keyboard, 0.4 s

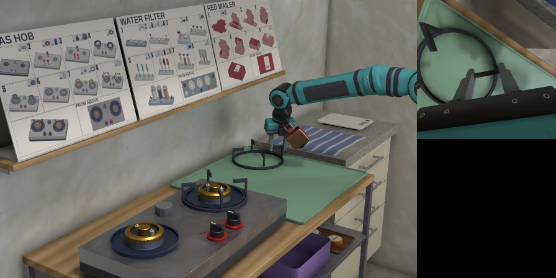R 266 775 2238, -4 97 24, 99 0 16, 44. Camera 831, 0 31 95, 100 0 0

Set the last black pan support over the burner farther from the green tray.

> a13 r18 s38 k1 x10
